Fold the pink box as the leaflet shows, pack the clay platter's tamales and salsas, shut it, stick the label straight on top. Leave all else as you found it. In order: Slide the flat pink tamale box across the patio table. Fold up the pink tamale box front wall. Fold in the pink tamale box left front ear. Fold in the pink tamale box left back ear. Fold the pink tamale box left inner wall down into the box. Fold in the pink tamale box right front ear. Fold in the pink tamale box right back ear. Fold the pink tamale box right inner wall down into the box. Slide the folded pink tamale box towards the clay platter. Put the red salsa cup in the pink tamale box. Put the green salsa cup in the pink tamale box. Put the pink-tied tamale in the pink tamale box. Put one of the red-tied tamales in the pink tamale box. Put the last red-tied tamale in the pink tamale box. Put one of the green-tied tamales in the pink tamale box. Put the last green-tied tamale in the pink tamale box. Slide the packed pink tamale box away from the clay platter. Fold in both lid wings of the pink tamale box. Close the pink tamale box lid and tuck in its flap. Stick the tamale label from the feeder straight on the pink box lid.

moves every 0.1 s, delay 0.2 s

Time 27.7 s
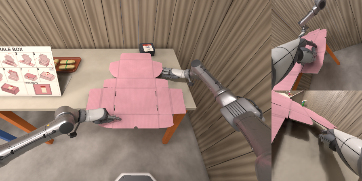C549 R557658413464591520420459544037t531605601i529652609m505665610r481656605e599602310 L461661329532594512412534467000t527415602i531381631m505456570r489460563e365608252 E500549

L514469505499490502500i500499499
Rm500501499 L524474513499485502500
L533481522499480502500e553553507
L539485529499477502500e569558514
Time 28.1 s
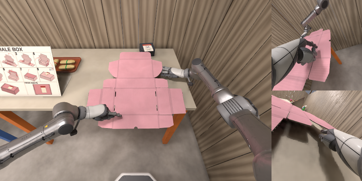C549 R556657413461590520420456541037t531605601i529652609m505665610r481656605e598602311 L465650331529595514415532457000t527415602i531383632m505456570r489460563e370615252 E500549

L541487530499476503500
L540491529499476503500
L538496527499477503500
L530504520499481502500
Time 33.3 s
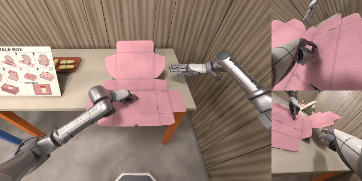C549 R578637394471595511412468535039t530605601i529655605m505665610r481657605e624593296 L487654356513598511425517436000t527415602i530381631m505456570r489460563e399629277 E500549

Li501515504
hold
R499496499e500494502 L499507497e500495504
R499492499e500490502 L499508497i501515504e501492503
R499488499e499487502 Le502489501
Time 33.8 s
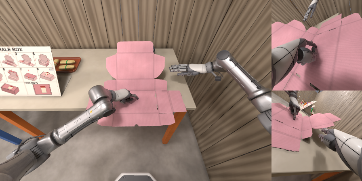C549 R578638394471595511412469535039t530605601i529655605m505665610r481657605e625593296 L487654356513598511426517435000t527415602i531381631m505456570r489460563e399628277 E500549

R499485499e498486502 Le503487499
R499482500e498483502 Le504485498
R499480499e497481502 Li501516505e505484498
R499480499e498481502 Le505483498
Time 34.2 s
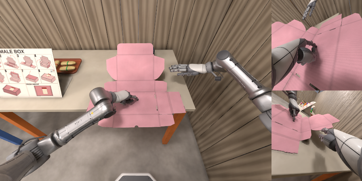C549 R578637394471595511412469535039t530605601i529655605m505665610r481657605e625592296 L487659356514598511426517435000t527415602i531381630m505456570r489460563e399629275 E500549

R500481499e498481502 Le505484499
R500482500e498483502 L498507497e504485499
R499484500e498486502 Le504487501
R499488499e498490502 Le503490502
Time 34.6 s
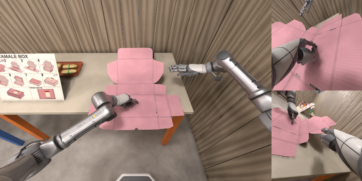C549 R578638394471595511412469535039t530605601i529655605m505665610r481657605e625592296 L487667357514598511426517435000t527415602i531381631m505456570r489460563e401631273 E500549

R499493499e498494502
hold
hold
hold
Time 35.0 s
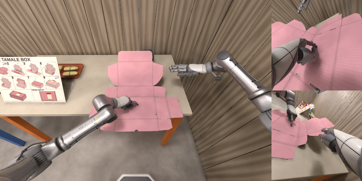C549 R578638394471595511412469535039t530605601i529655605m505665610r481657605e625593296 L487671357513598511426517435000t527415602i531381631m505456570r489460563e401632272 E500549

R493504479500498499500 L498507497498502504500
R488510458500496499500
R486514446499495499500 L499506497497503504500i500516504
R486514447499495499500 L499506498497503505500
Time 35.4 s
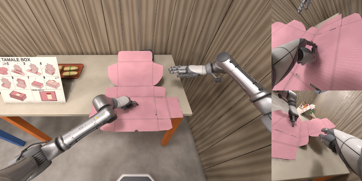C549 R576640386472595511410470533039t530605601i529655605m505665610r480657605e629595290 L487671356513598511425517436000t527415602i532381631m505456570r489460563e401632272 E500549

R485514448499494499500 L498506499497503505500
R485514448499494499500e515502469 L498507499497503504500
R485514448499494499500 L498507498497503504500
R485515448499494499500 L498508498i500515504
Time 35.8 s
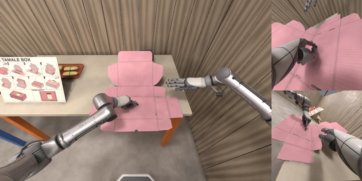C549 R570647362474596508407472525039t530605601i529655605m505665610r480657605e636598275 L487670357512599510423516438000t527415602i531382631m505456570r489460563e400631275 E500549

R485516448499495500500 L498507498497503505500
R485517449499495501500
R485520450499495502500 L498507498497503505500i501514505
R485521451500495503500 L498508498
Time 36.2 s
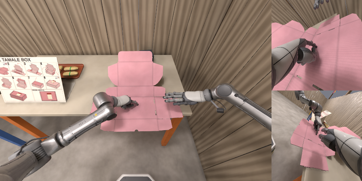C549 R565653344474596506406473519039t530605601i529655605m505665610r480657605e641599262 L487670358512599509422515440000t527415602i531382631m505456570r489460563e400629277 E500549

R485522452500496503500 L498508499497503504500
R485523452500496504500 L499508499497503505500i501513504
R485524453500496504500 L499508499497503505500
R485525454500496504500 L499508498497503505500
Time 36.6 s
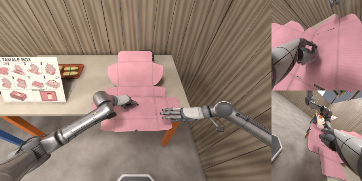C549 R559662324469595505406469514039t530605601i529655605m505665610r480657605e642602249 L487670359511599508420514442000t527415602i531382632m505456570r489460563e399628279 E500549

R484527457500497505500 L499508498
R482531463500497506500 L499508498497502505500
R481535475500498506500 L499508499497503505500i501512503
R480538487501499507500 L499508499497503506500
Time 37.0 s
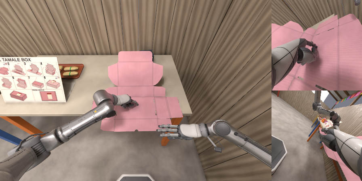C549 R552673306462593504408462509039t530605601i529655605m505665610r480657605e639608237 L487670359511599507419513443000t527415602i531383632m505456570r489460563e399627281 E500549

R479541495501499507500 L498509499497503506500
R479539500500500506500 L498509498497503505500i501511502
R482531510500500505500 L499509498497503505500
R486522519500500504500 L499509498i501511502
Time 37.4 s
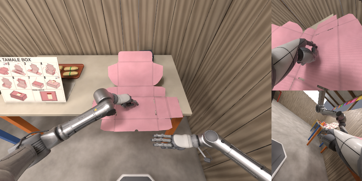C549 R543690303453588504412453507039t530605601i529655605m505665610r480657605e629620235 L487669360510599506417512445000t527415602i531383632m505456570r489460563e399626283 E500549

R491512527 L499508498497503506500i501512503
R494504529e491506527 L499508498
R497499520 L499508498497502505500i501513504
R500499508
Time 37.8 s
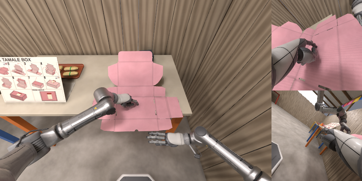C549 R539696313450586503414450507039t530605601i529655605m505665610r480657605e621627244 L487669360509599506416510447000t527415602i531383631m505456570r489460563e399625284 E500549

Li500513504
Li500512504
R500497500 Li500512504
R500488499 Li500511504
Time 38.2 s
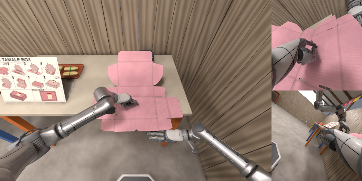C549 R539696315450587504414450507039t530605601i529655605m505665610r480657605e621626246 L487669360509599505416510447000t527415602i531383631m505456570r489460563e398625284 E500549

R500477498500500499500 Li500510503
R501469500500500498500
R501466504500500497500
R501466510501500496500r501501498 Li501509503
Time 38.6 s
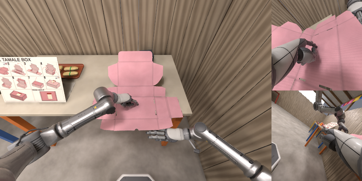C549 R539688314452588503413452508039t530605601i529655605m505665610r480655607e625623245 L487669360509599505416510447000t527415602i531383631m505456570r489460563e398624284 E500549

R501468514501500496500 L499510497
R502471519500500495500r500503497
R502473523500500494500
R503478526500500492500r498503496 Li500510503
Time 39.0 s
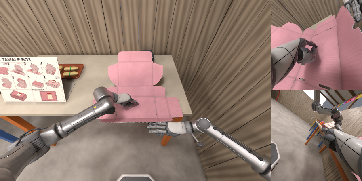C549 R540676320458591503410458508039t530605601i529655605m505665610r483655607e631617250 L487669360509599505416510447000t527415602i531381631m505456570r489460563e398624284 E500549

R503482529499500491500
R503488530499500490500
R503493530499501489500r495503496
R503499528499501489500r495503497
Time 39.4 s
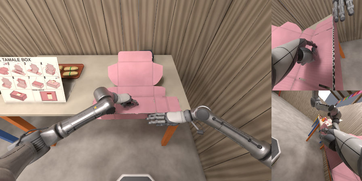C549 R542669331470595502405470507039t530605601i529655605m505665610r486655606e631613262 L487669360509599505416510447000t527415602i531381631m505456570r489460563e398625284 E500549

R503501522499501490500
R502496503499501494500r493502498
R501490481r493500499 Li501510503
R501490468r492500499
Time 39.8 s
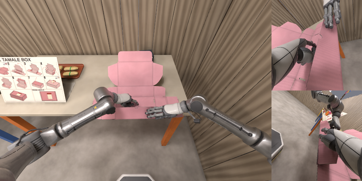C549 R543668338482598502402482507039t530605601i529655605m505665610r485659603e630610270 L487669360509599505416510447000t527415602i531382631m505456570r489460563e398624284 E500549

R501495464499502499500r492499500
R501502463499503498500
R501505467499506496500r496500500
R499493483498515495500r499500500
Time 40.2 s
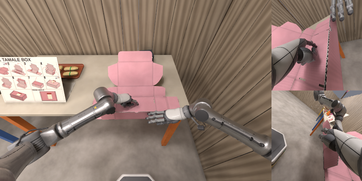C549 R544666322484599502402484510039t530605601i529655605m505665610r476658603e635609260 L487669360509599505416510447000t527415602i531381631m505456570r489460563e398624284 E500549

R498478501498524495500r503499502
R497468513498529496500
R496465517498530496500r502499501 Li501510504
R496464518498530496500e475526504
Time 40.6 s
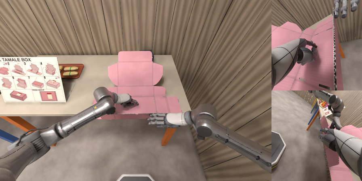C549 R543657323492600502410492542039t530605601i529655605m505665610r481656605e633614252 L487669360509599505416510447000t527415602i531381631m505456570r489460563e398625284 E500549

R496466517498529496500
R498478511499519497500 Li501509503
Rr500501500
Li501509503
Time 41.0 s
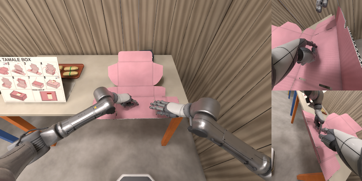C549 R542646329497600502428496569039t530605601i529655605m505665610r481656605e625622255 L487669360509599505416510447000t527415602i531381631m505456570r489460563e399624284 E500549

hold
Rr500500499
Rr500501498 Li501508502
Rr500500499
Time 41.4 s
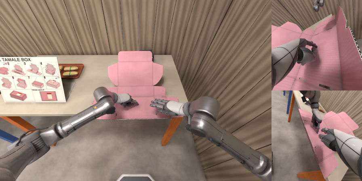C549 R542646329497600502428496569039t530605601i529655605m505665610r481657605e624622255 L487669360509599505416510447000t527415602i531381631m505456570r489460563e398624284 E500549

R499501500r500500501
Li500509503
hold
Rr500500499 Li500510503
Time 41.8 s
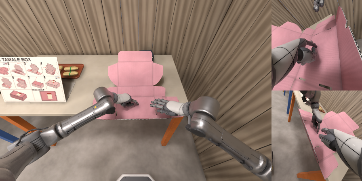C549 R542646329497600502428497569039t530605601i529655605m505665610r481657605e624623255 L487669360509599505416510447000t527415602i531381631m505456570r489460563e398624284 E500549

Rr500501498
Rt499497503i500498502m500500501
Rt494477520i499489511m500493507r501499502
Rt487442534i498478520m501476518r503489512
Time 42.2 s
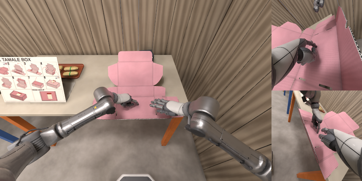C549 R542646329497600502428497569039t530604601i529654605m505666610r481658604e624623255 L487669360509599505416510447000t527415602i531381631m505456570r489460563e398624284 E500549

Rt482407530i497470523m502460522r506475521 Li501510504
Rt484409513i497471518m502466515r506468521
Rm501476508r504475513
Rt496472495i499489505m500485503r502483507
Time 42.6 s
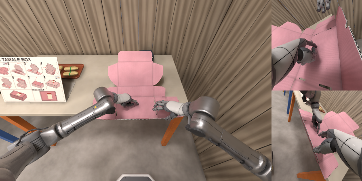C549 R542646329497600502428497569100t511506637i526620632m507625633r487629626e624623255 L487669360509599505416510447000t527415602i531381631m505456570r489460563e398624284 E500549

Rr501488503
Rm500495500r501492502
R493500503500506499500
R480500509499516499500
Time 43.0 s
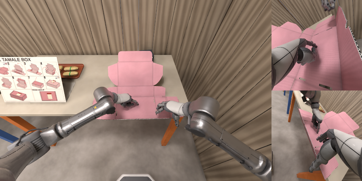C549 R542646329497600502428497569104t509490633i525611635m507613636r488614631e624623255 L487669360509599505416510447000t527415602i531381631m505456570r489460563e398624284 E500549

R469500514499524499500
R464499516499527499500
R464503514499526499500 Li500510503
R466510512499524499500
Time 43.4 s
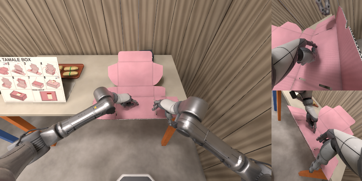C549 R532646334499600501451499587104t509490633i525611635m507613635r489613631e606634261 L487669360509599505416510447000t527415602i531381631m505456570r489460563e398624284 E500549

R471519509500519499500
R479529504500512499500 Li500511503
R486532504500506500500
R491528509501504500500 Li500511503
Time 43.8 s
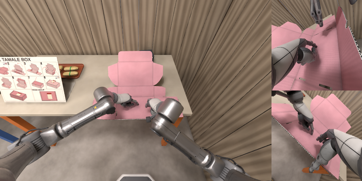C549 R520654337500600499476501597104t509490633i525611635m507613635r489613631e587641262 L487669360509599505415510448000t527415602i531381631m505456570r489460563e399624284 E500549

R494520515
R496512518
R498508518
R500510514 Li500512504
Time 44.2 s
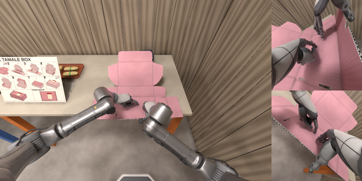C549 R517663343500600500479500598104t509489633i525611635m507613635r489613631e584642263 L487669360509599505416510447000t527415602i531381630m505456570r489460563e399624284 E500549

R500514508
R501514503
R501511500 L500502497
R501510499t500502501 L499491498i500513504
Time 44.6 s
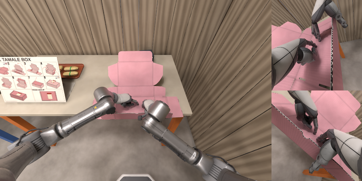C549 R517666347500600501479499598104t509489633i525611635m506611635r489613631e583642264 L487669360509599505416510447000t527415602i531380631m505456570r489460563e399625284 E500549

R501509499m500502501 L495476499498503504500
L488461500499504503500i500507502
L482453499499505502500i500493498
Rm500504502 L479450497499506501500i500489497
